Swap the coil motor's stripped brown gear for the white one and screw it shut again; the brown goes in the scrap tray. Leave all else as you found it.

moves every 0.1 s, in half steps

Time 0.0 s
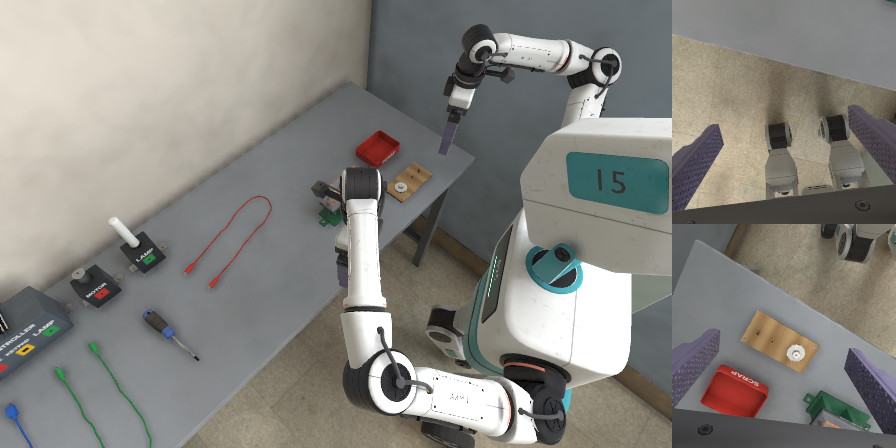C558 R571689434500600500462500407128e644642437 L505692341500600500538500593128e510644269

hold
L490500492502500504500
L473500475503500507500
L456500456506500513500
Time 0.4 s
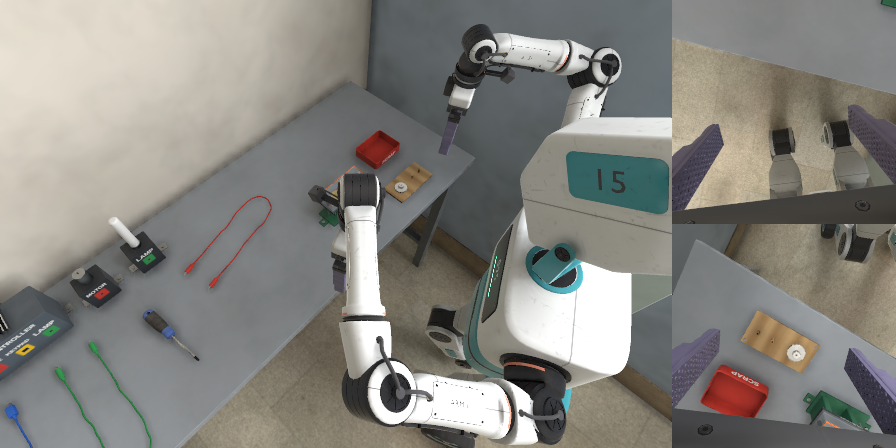C558 R571690434500600500462500407128e644642437 L501692338496600502538500593128e509645266

L439500442507500516500
L431498435507500521500
L427498432507500521500
L428498434509500520500e509514419
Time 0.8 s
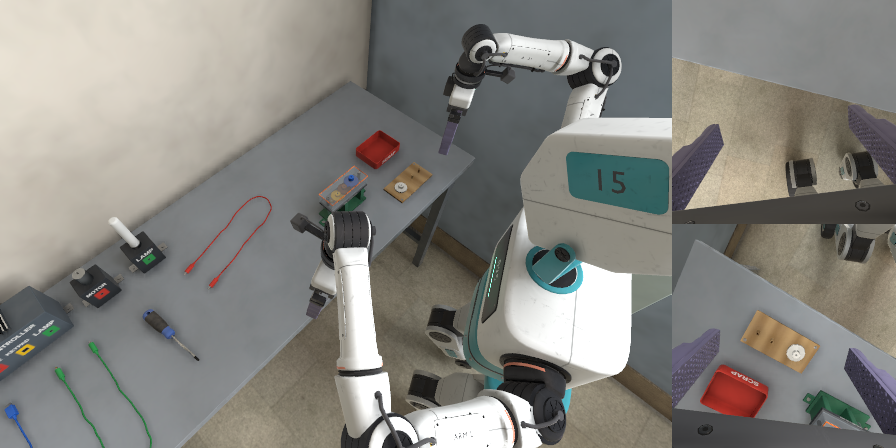C558 R571690434500600500462500407128e644642437 L486692323481598508538500593128e509648249

L431500435509500520500
L441498443506500519500
L456498456504500514500
L473498475501500508500
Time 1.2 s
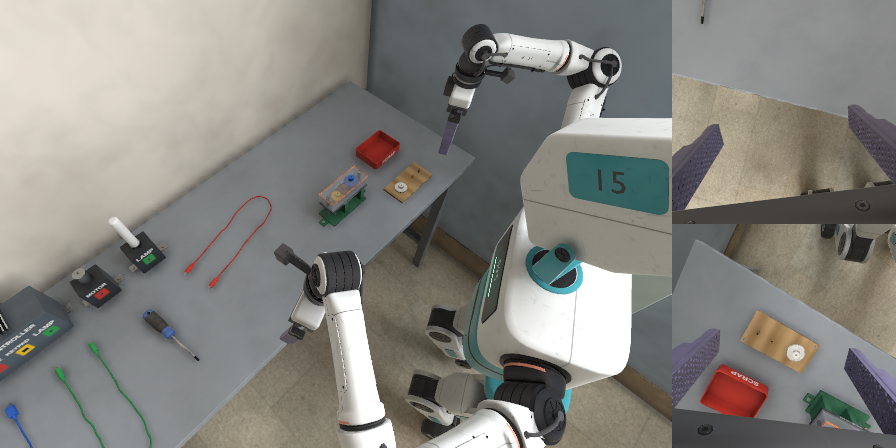C558 R571689434500600500462500407128e644642437 L474692312469594513538500592128e512652235

L490500492
hold
L500500500
hold
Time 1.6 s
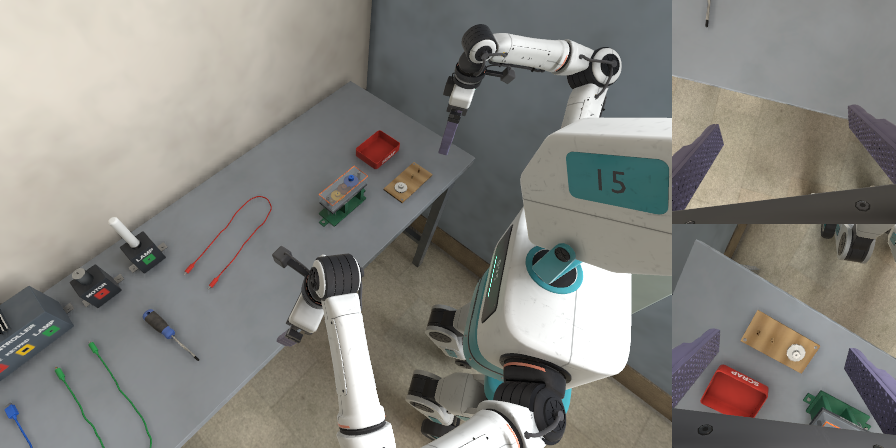C558 R571690434500600500462500407128e644642437 L473692311469594513538500592128e512652233

R500496500 L500494500
R500482500e500482500 L500482500e502480499
R500466500e500466500 L500466500e502464499
R500454500e499456498 L500454500e500458500
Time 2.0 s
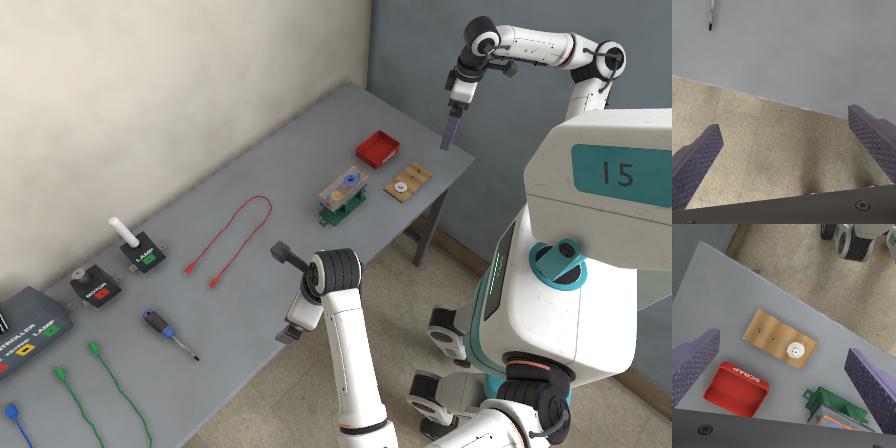C558 R571684434500600500462500407128e644638437 L473686311469594513538500592128e512648234

R500450500e499456498 L500450500e501456502
R500456500e500458500 L501456502e500458500
R500460500e500458500 L501460502e500460500
R500460500e500460500 L500460500e500460500
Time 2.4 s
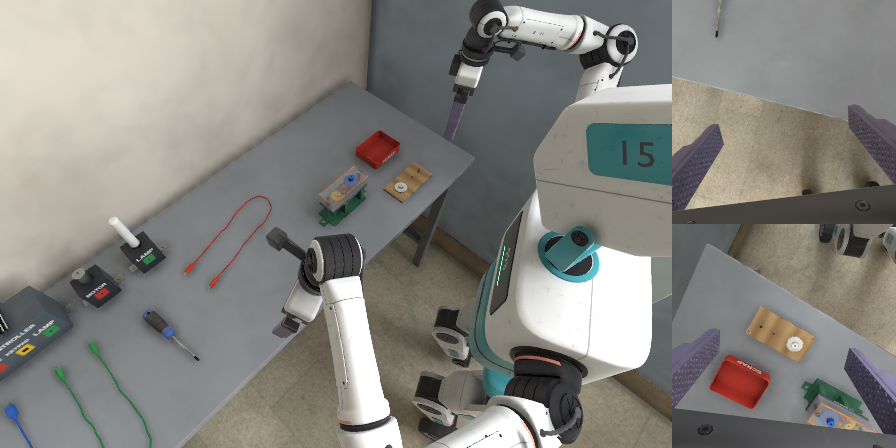C558 R571674434500600500462500407128e644628436 L473676311469594513538500592128e512638234

R500460500e500460500 L500460500e502460499
R500466500e501464502 L500468500e501464497
R500480500e502472504 L500480500e498472496
hold
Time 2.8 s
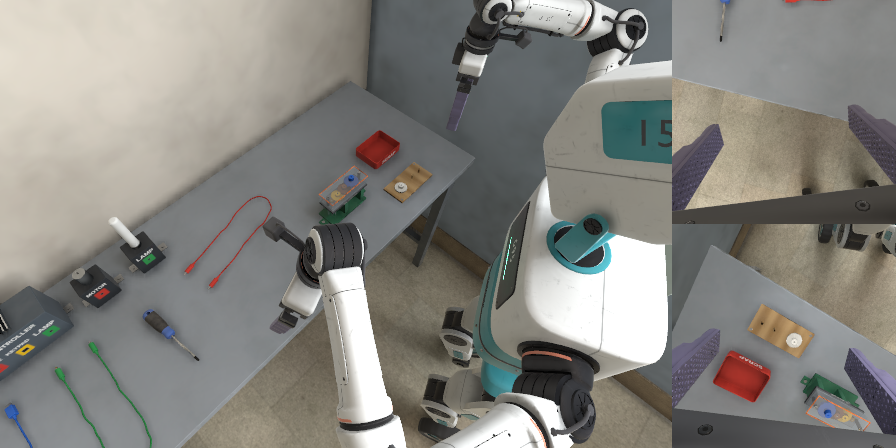C558 R571668434500600500462500408128e644620437 L473670311468594513538500592128e512630234

hold
R500500500
hold
hold
hold
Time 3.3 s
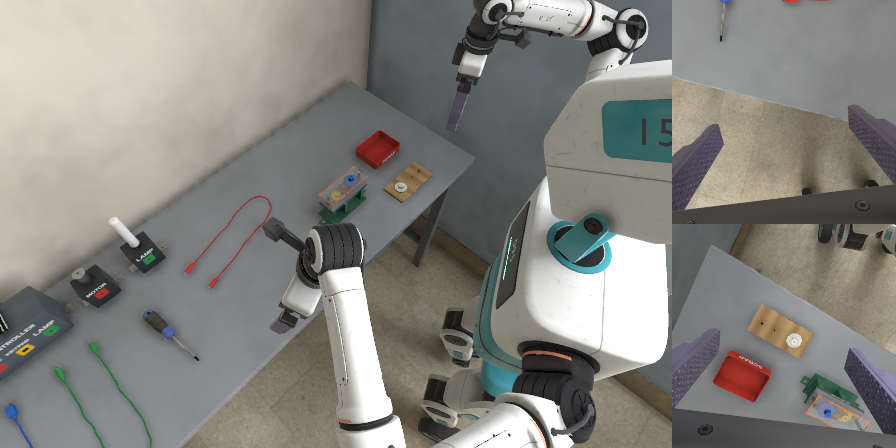C558 R571668434500600500462500407128e644620437 L473670311469594513538500592128e512630234

R501500502500502500500
R501500502498506501500
R503502503499510503500
R507502506497516503500
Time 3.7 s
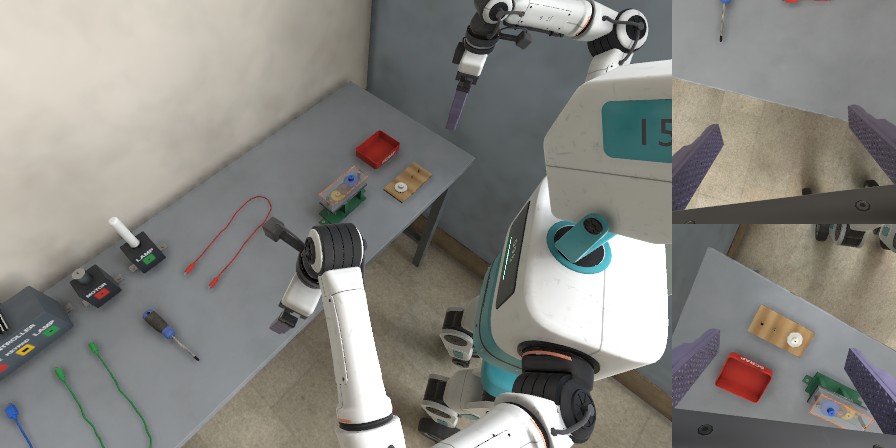C558 R572668435499600499458499409128e645621437 L473670311469594513538500592128e512630234

R508502507495520504500
R506504508496524506500e518512501
R506508508494528507500e522514499
R507508506492530506500e521520503
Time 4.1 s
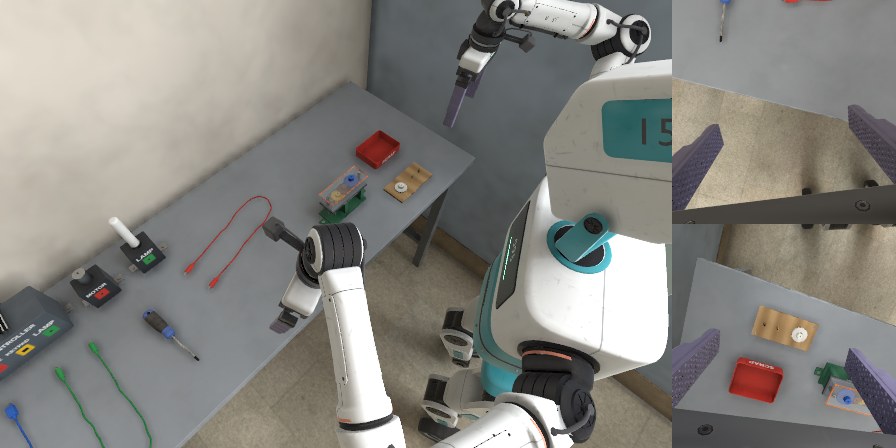C558 R573669436495600497444495417128e649624438 L473670311469594513538500592128e512630234

R507510506492534506500e522526505
R505512506490538507500e522528505
R503512503488540508500e522532505
R503514501485542507500e520536506
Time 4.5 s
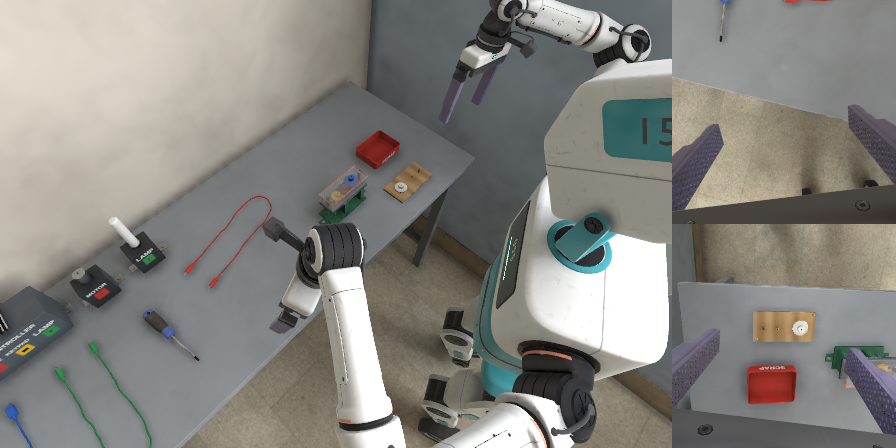C558 R574672438486599491422484439128e654631439 L473670311469594513538500592128e512630233

R497518499483542506500
R492518497481544506500
R490518492478544505500e511546510
R485518487477544504500e503546512
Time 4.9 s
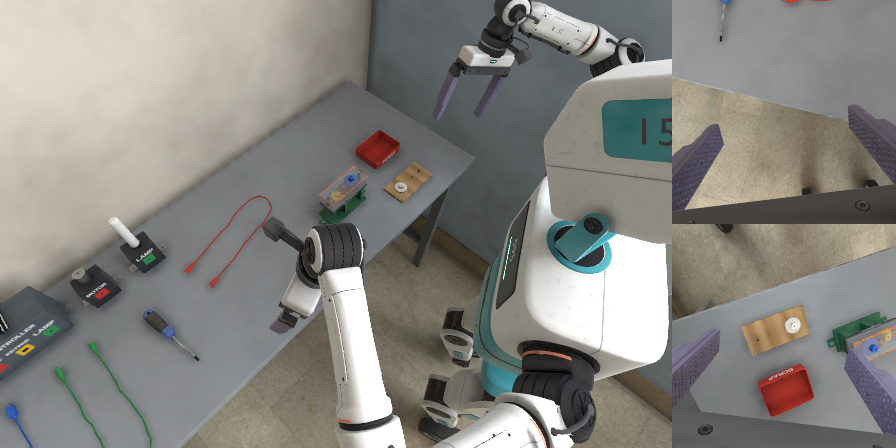C558 R573676437477596482408473472128e657640441 L473670311469594513538500592128e512630233

R479518483477544502500e497544512
R472516478474544501500e491548515
R468514473473542499500e483546516
R465512466472540495500e473542519
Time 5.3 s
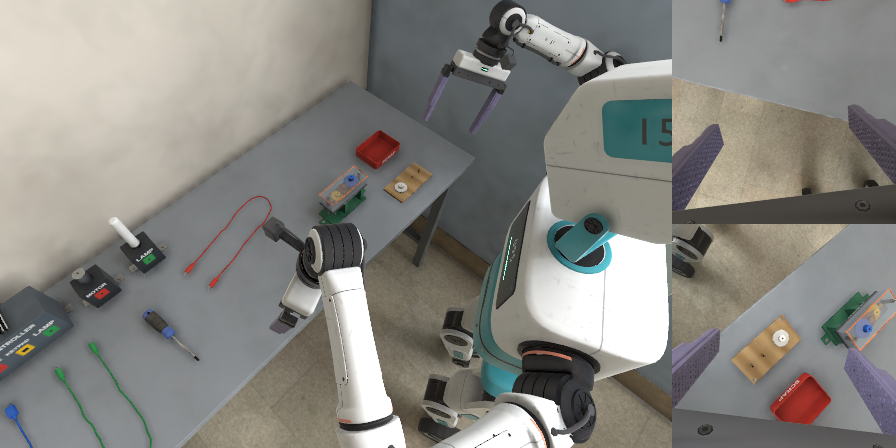C558 R567679432469591473405471510128e655651444 L473670311469594513538500592128e512630234

R457508458471536494500e466544522
R449502451469532494500
R441494437467528491500e436538523 Le500500500
R433484421466518489500e411532527
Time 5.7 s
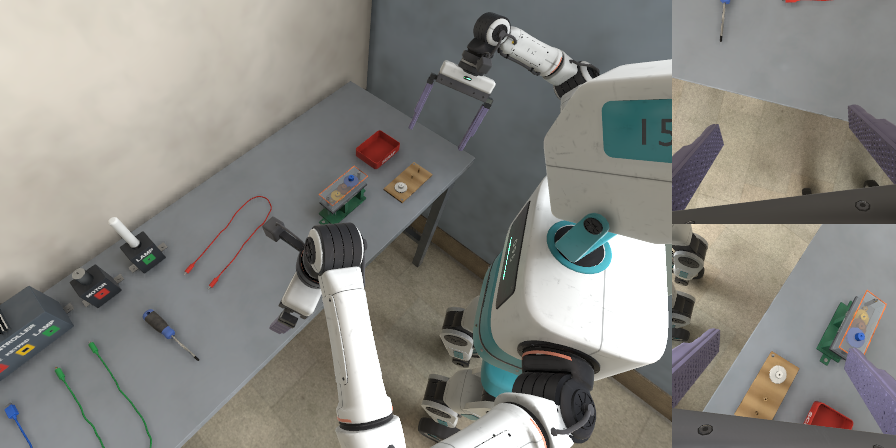C558 R557680421466585460410482539128e645660449 L473670311469594513538500592128e512630234

R426472404466506489500e394524524
R434468403471496489500e388514514
R444462405475490487500e391504506
R453462403478488486500e388494496
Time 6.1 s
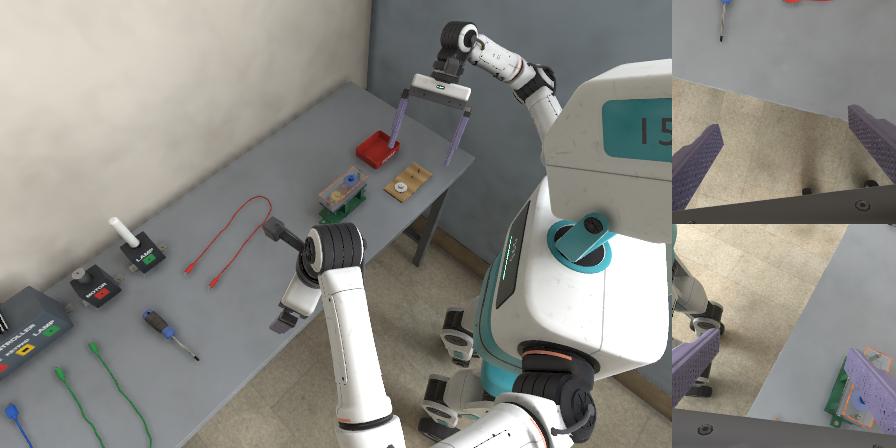C558 R542673399475577441408501540128e620663452 L473670311469594513538500593128e512630234

R458464403484490483500e391488488
R461470404489496476500e394480480
R465480408496506467500e396468470 Le500496500
R465492417505518458500e409456464
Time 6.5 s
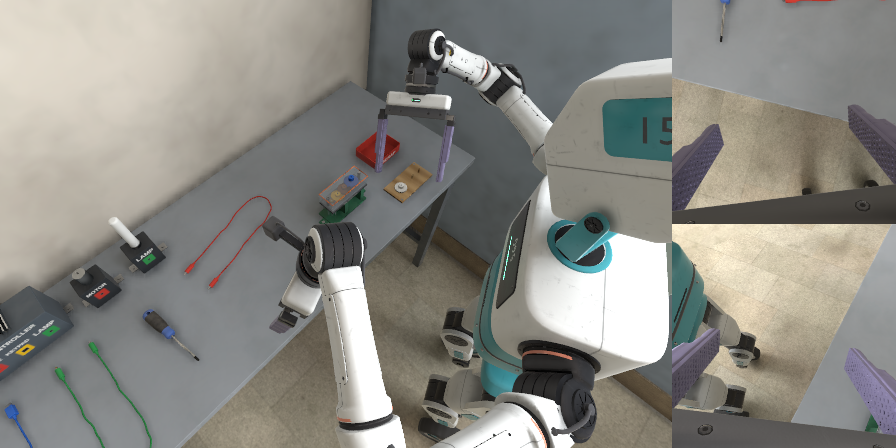C558 R534667380490575435409519536128e595658447 L473669311469594513538500592128e512630234

R464502431512530455500e417450459
R465510448520538456500e432446456
R468516464524544461500e451446461
R470518477526548466500e460448461
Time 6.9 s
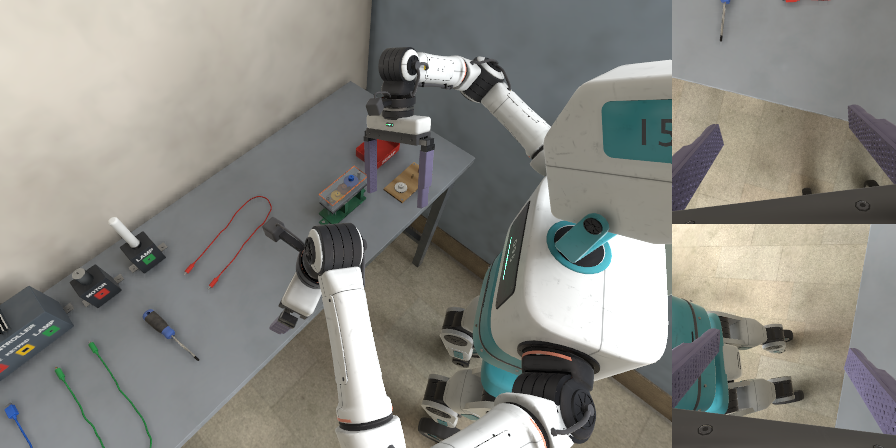C558 R526669365504585447435542563128e579646437 L473670311469594513538500592128e512630234

R471518485529550472500e470450463
R473518493530550475500e474448461
R473516499528550480500e478450462
R474514505526548486500e483456464
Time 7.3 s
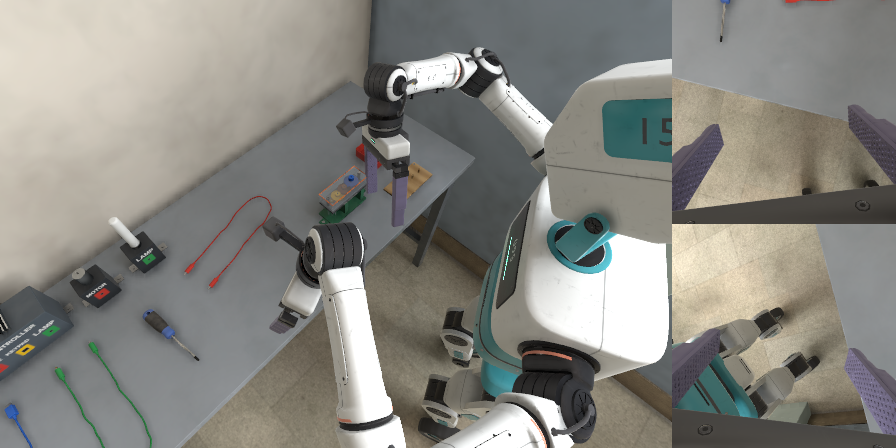C558 R519673363505594466474534590128e573635428 L473670311469594513538500592128e512630234

R476510509525546488500e486460465
R478506510524544491500e489460466
R479504512524540496500e492464468
R482502513521536497500e496470471
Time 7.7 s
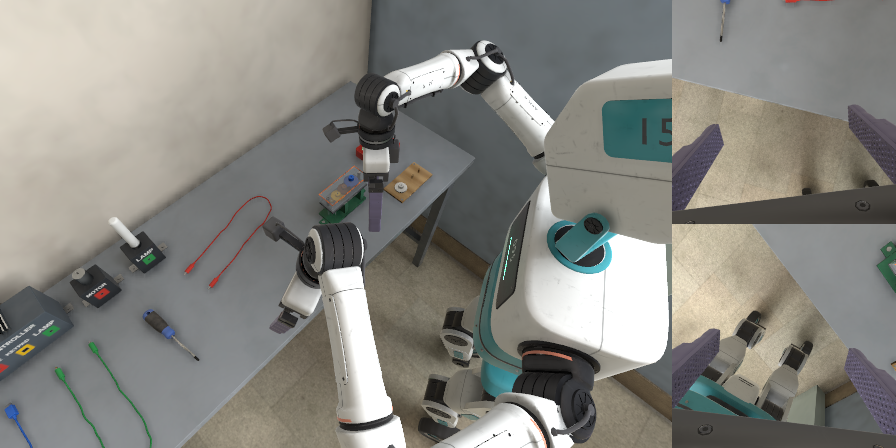C558 R514674365503599484508516598128e570626420 L473670311469594513538500592128e512630234

R484500514517532499500e495474474
R486498513516528501500e498476477
R488498512514524502500e500480480
R491498509512520501500e499484483
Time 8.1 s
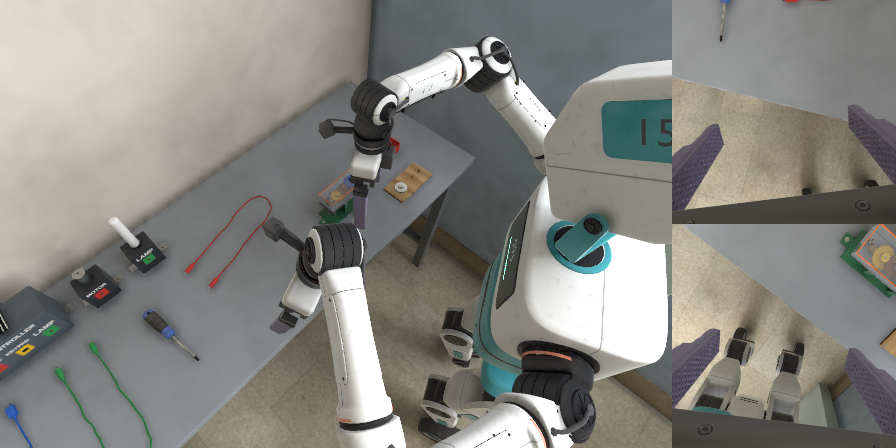C558 R511674368501600496530504595128e570621415 L473670311469594513538500592128e512630234

R493498508509514500500
R495500504505508502500
R497500503503504501500
hold
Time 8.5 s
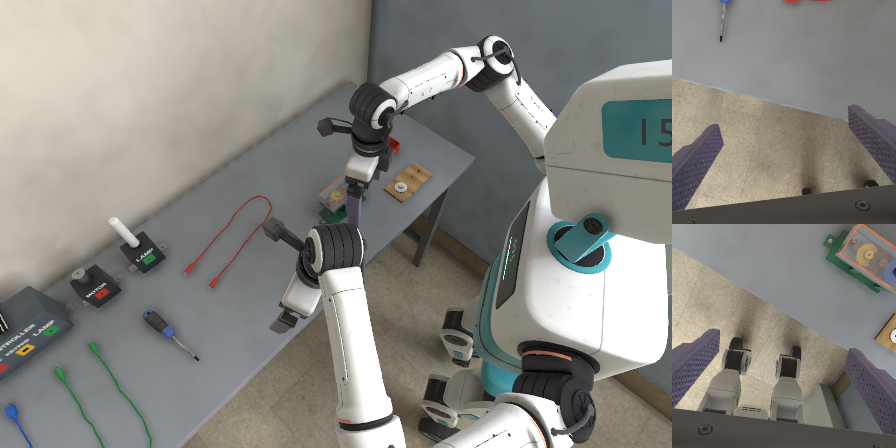C558 R510674369500600500538500593128e570619413 L473670311469594513538500592128e512630234

hold
hold
B504500494
B512500482
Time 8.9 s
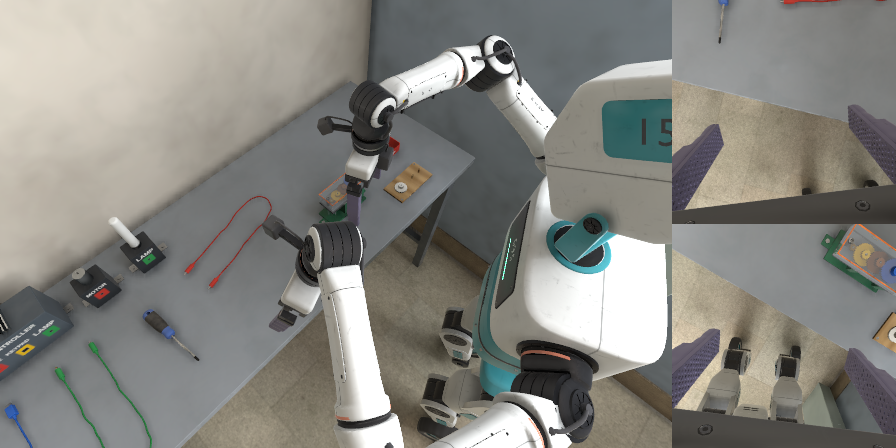C558 R510674371500600500539500592128e570619414 L473669313469594513539500592128e511630234

B521499468
L496502506 B530499455
R500502504 L498502505 B537498444
R501500502500502500500 B542498436
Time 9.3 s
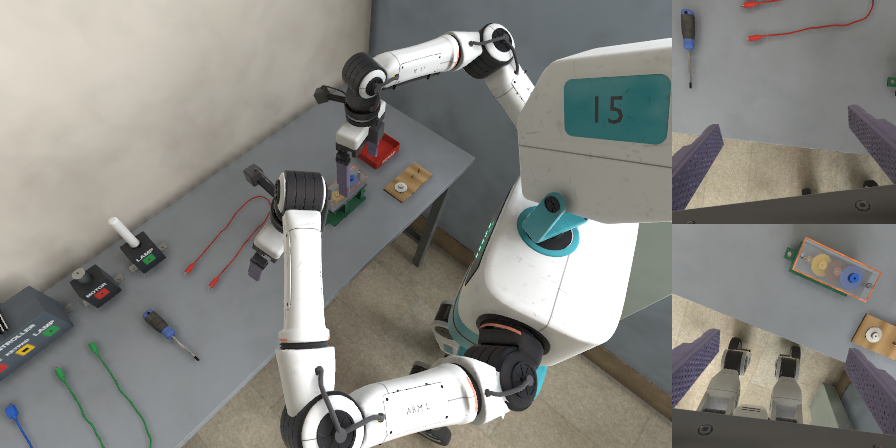C558 R507674392500600500552500585128e572619424 L461670341471594518553500585128e490630254

R501500502 B545497431
L501500502 B546497430
B544497432
B541497436
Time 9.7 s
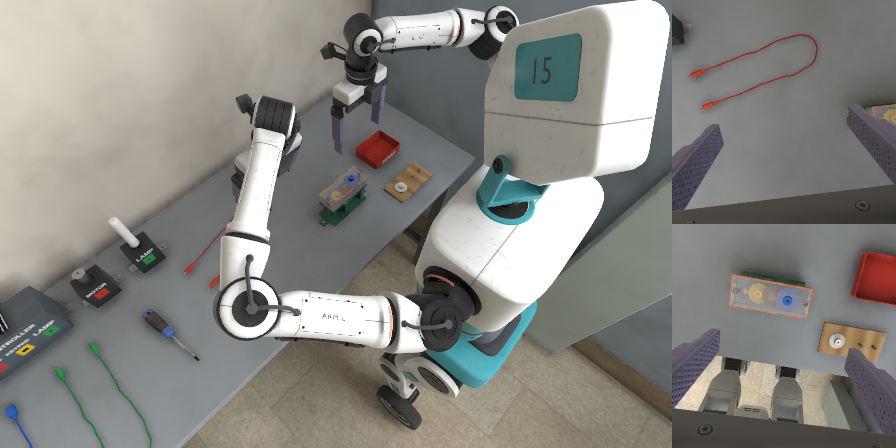C558 R508674423500600500570500572128e579619439 L452670382476594523570500572128e462630291

B536498444
B529499455
B521499467
R500498496 L500498496 B512499481
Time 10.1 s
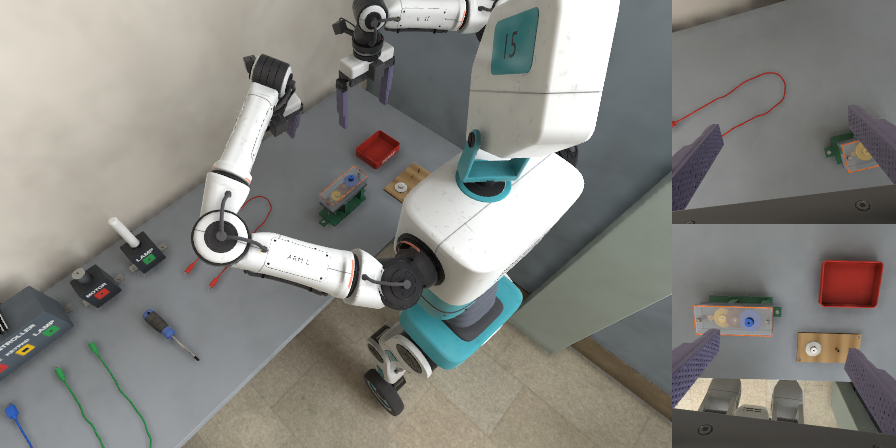C558 R512674440500600500578500562128e585619449 L452670408479594526578500562128e448630319

hold
R498498496500498500500 L499498494
hold
R500500500500500500500
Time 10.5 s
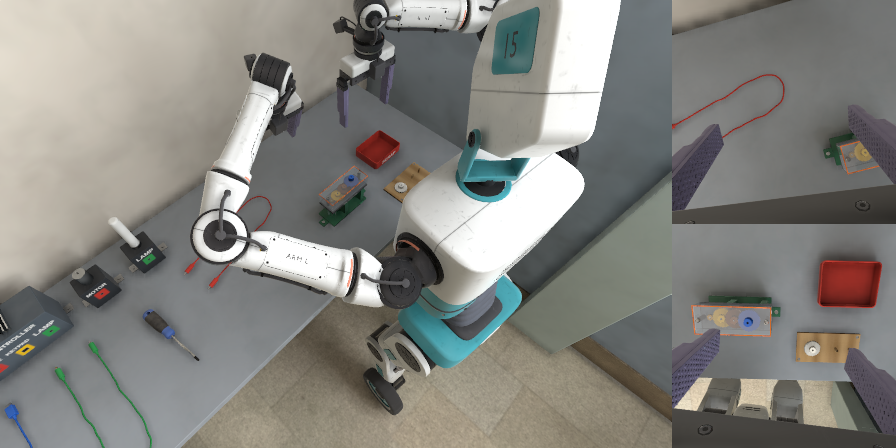C558 R512674440500600500578500563128e586619449 L452670407479594527578500562128e448630321

hold
L501500502
hold
hold
hold
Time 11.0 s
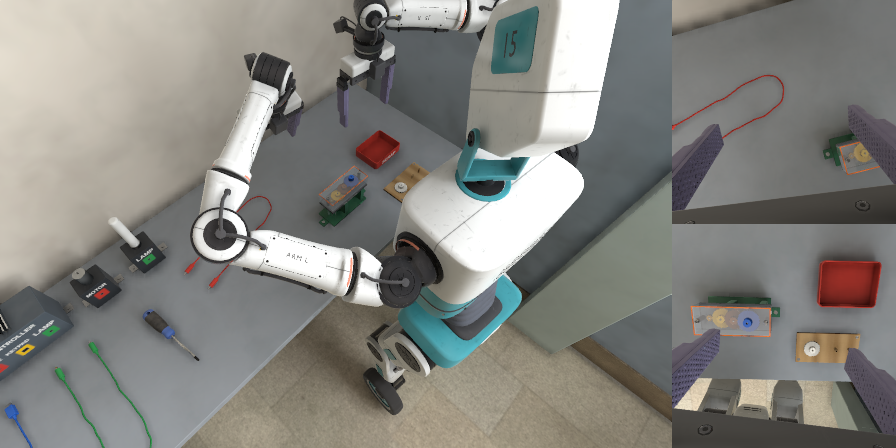C558 R512674440500600500578500562128e586619449 L452670408479594527578500562128e448630321

R500500500500500500472 L487508482502484495460
L472518462506464489460
L456530443507448481460
L448536429507436477500
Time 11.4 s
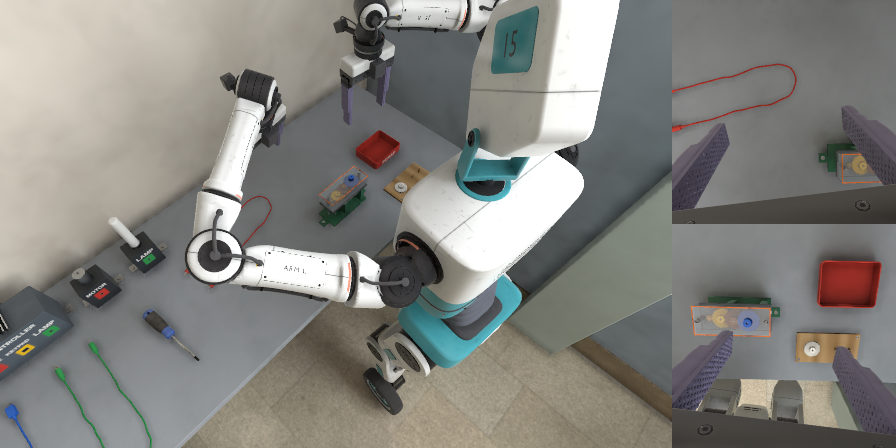C558 R512674440500600500578500562100e586619449 L445675398481595524555490583105e446634313

L445538424507430477460
L443538423506428480460
L443538423506426480500
L443540423504426480500e507528438
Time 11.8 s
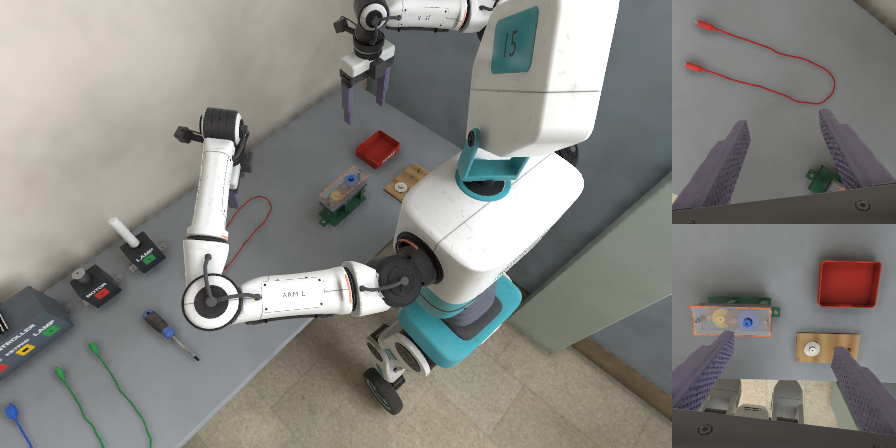C558 R512674440500600500578500562100e586619449 L432683381484597520500480598061e445643298

L443540423504426480500
R500498500 L444536425505426482500
L443538423503426483500
L443538423501426484500
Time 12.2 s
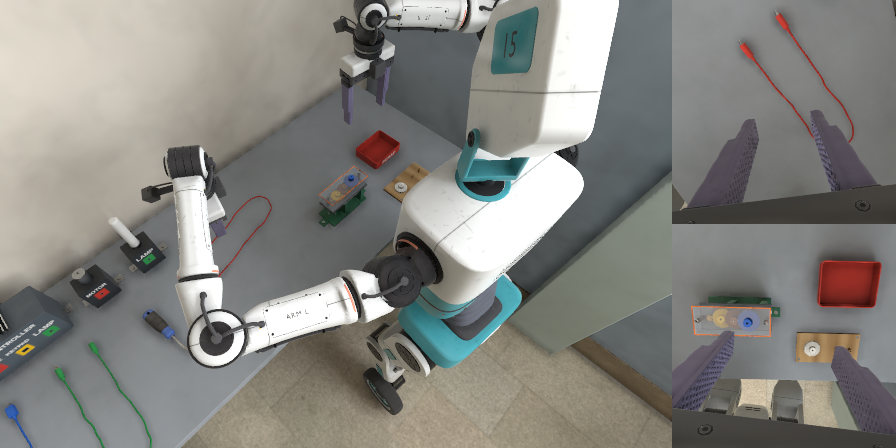C558 R512674440500600500578500562100e586620449 L420692363488598516444480580054e448649286

L443538423501426484500
L444538425500426487500
L443538423499424487500
L443538423499424487500
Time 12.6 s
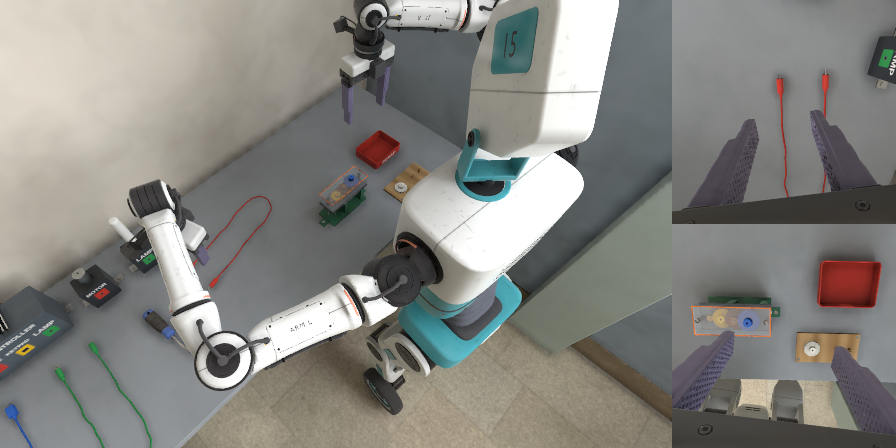C558 R512674440500600500578500562100e586619449 L407700346492599510407489535054e450655278

L443538423499424489500
L444538425499426489500
L444538425498426490500
L444538425497424493500
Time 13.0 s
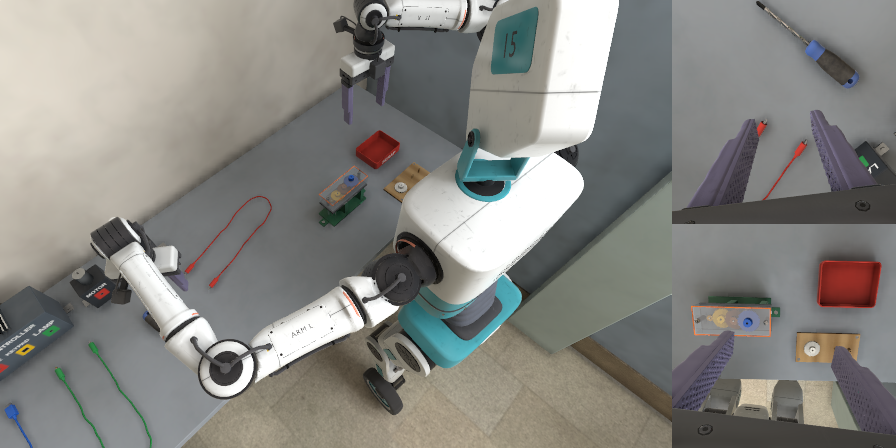C558 R512674440500600500578500562100e586619449 L394709328497600506403498477054e452657276

L446544426495424494500
R500498500 L449552431495424494500
L459566444496426495500e494500511
L471578460495432498500e495500513
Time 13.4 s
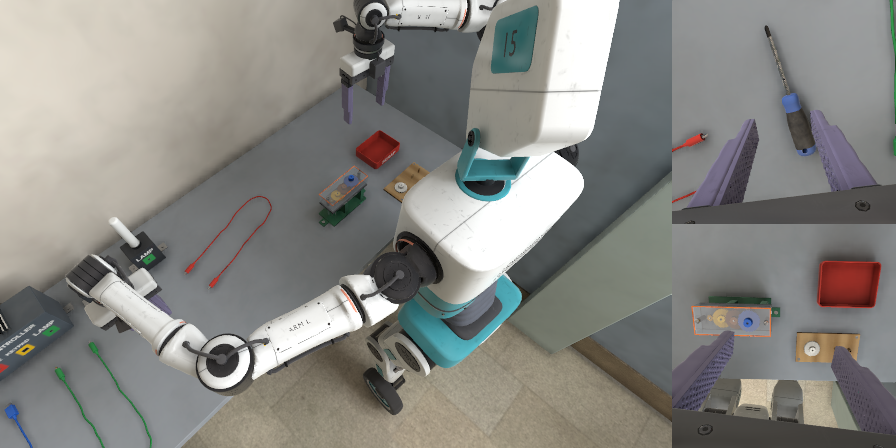C558 R512673440500600500578500562100e586619449 L385722314500600501431501427054e451658277

L483570477496458500500
L492552493498484501500
L499528498
hold
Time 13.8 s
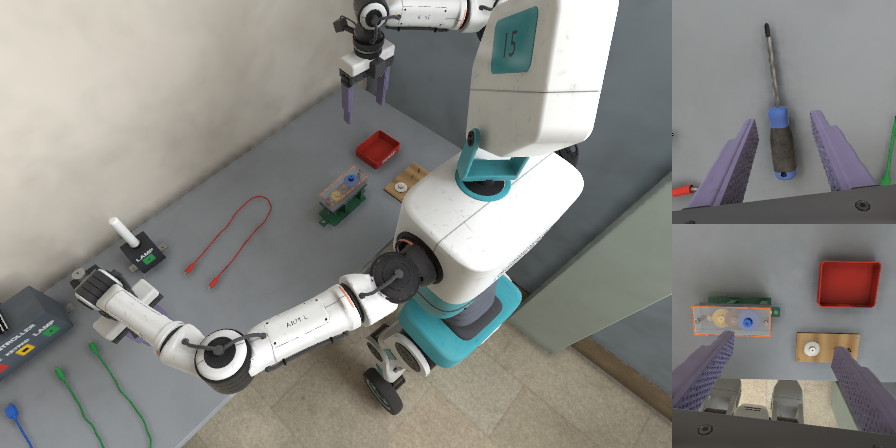C558 R512673440500600500578500562100e586619449 L383732312500600500442500419054e450659279

hold
hold
L497518508500502500500
L496538515500504500500
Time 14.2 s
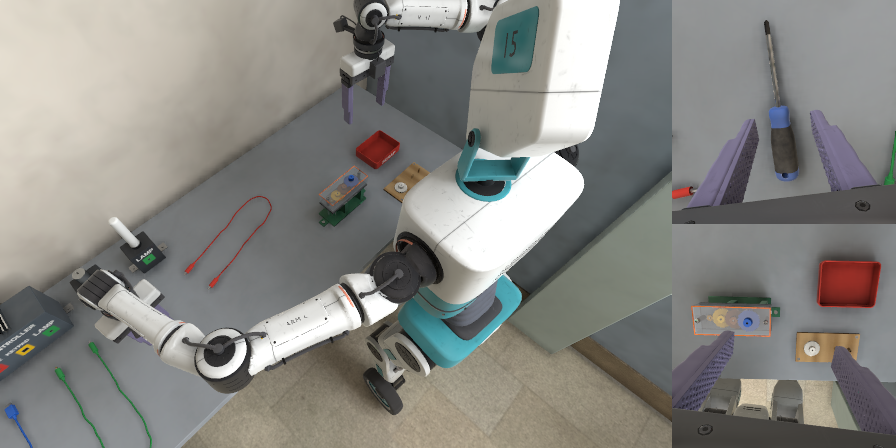C558 R512673440500600500578500562100e586619449 L383735313500600500441500419054e450659279

L496556515
L497564512503502501500
L499558507
L499542503
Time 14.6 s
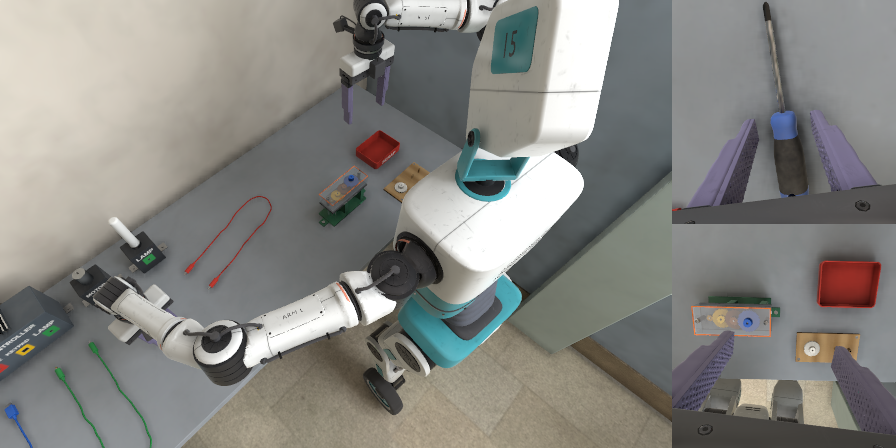C558 R512673440500600500578500562100e586619449 L382748315500600501440500420054e448661283

L500522500
hold
hold
L500498500500500500460
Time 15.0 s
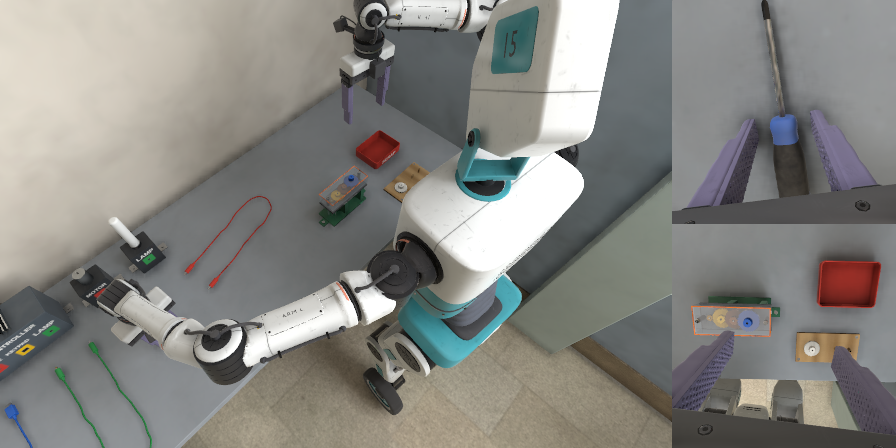C558 R512673440500600500578500562100e586619449 L382749315500600501440500420054e448662283

L498500501500500500460
L498500501500500500460
L500500500500500500460
L502500499500500500473
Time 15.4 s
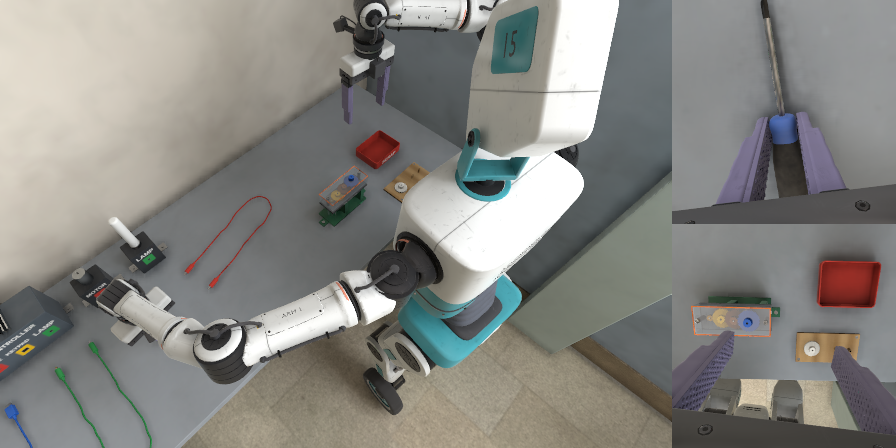C558 R512673440500600500578500562100e586619449 L382749315500600501440500420027e447662284

hold
hold
hold
R499500498499500503460 L500484500
R497500499497500503460 L500466500
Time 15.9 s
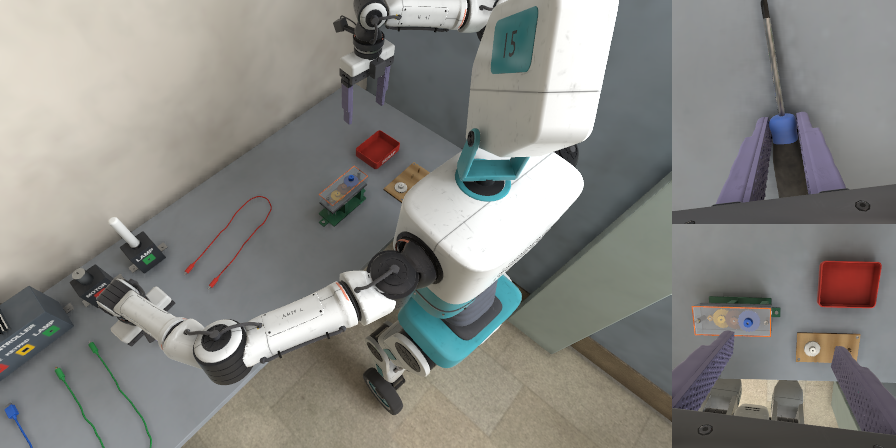C558 R512673440499600500578501562100e586619449 L382748315500600501440500420026e448661283

R497500497497500503460 L500446500500502500500
R496500495496500506500 L500430500499506498500
R496498495494500507461 L501412502504516494500
R495498498494500507500 L503400503507526490500
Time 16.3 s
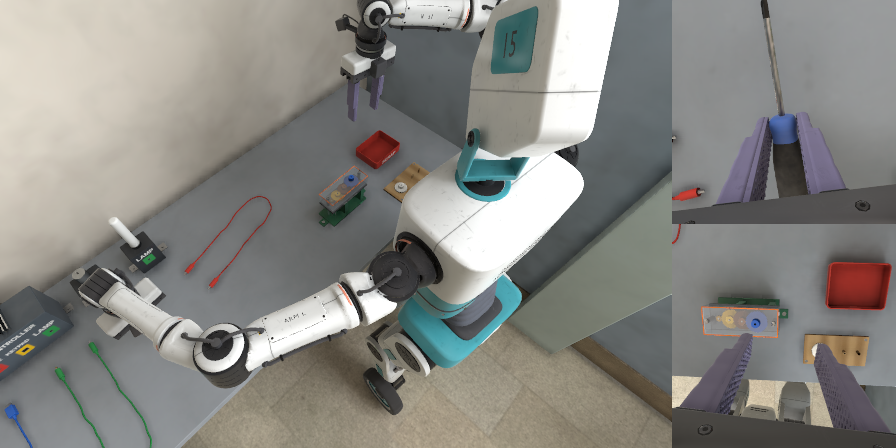C558 R511673439495600496578506562060e588620451 L382733316502600502435503424026e449659281

R494498496494500507500 L510398507508532490500
R493500494493500508500 L516400515511532491500e496472515
R492498493493500510500 L531408530511532491500
R492498493492500510500 L548420546511534491500
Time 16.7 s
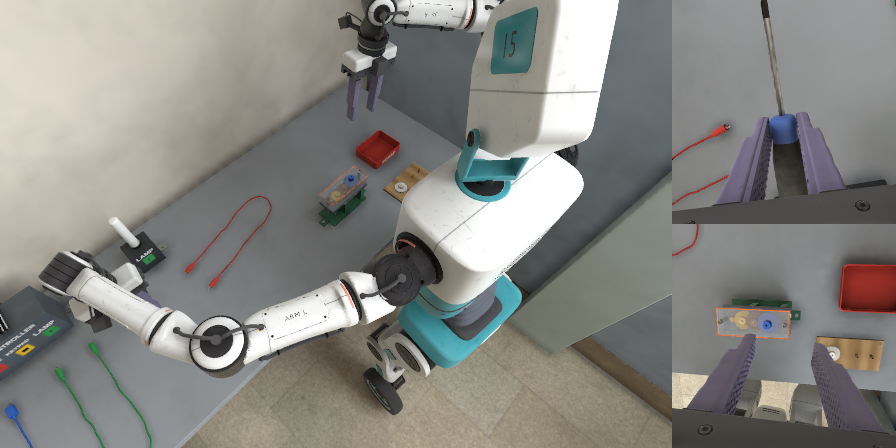C558 R510673438489599492577514562057e590622453 L386710319510599509419513443026e448654283

R492498493492500510500 L563446561512534492500
R490498493492500510500 L572468571514532492500
R490496493492500510500 L578482574514530492500
R490498493491500513500 L579490576516530493500
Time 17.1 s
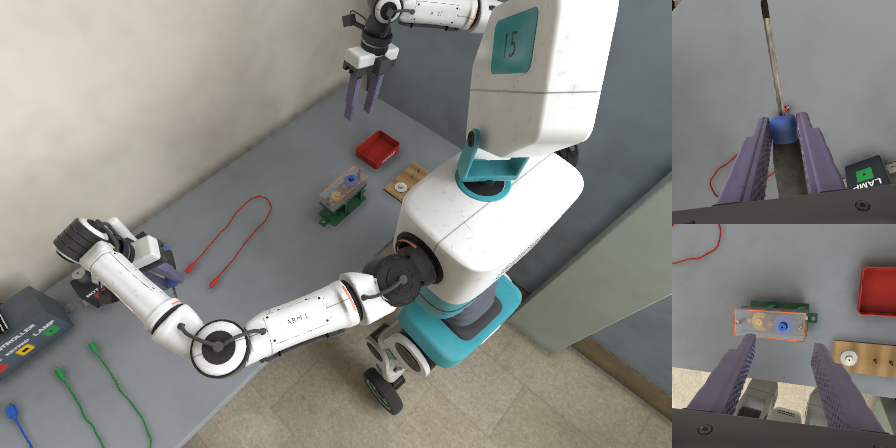C558 R508672437481597485576524561057e593624455 L401702334518597515408522467026e449653282

R490498493491500513500 L579494576516532493500
R492496493490500511500 L578492579516532493500
R490496493492500510500 L578492579519530494500
R490498493492500510500 L578492579519530494500e500494504
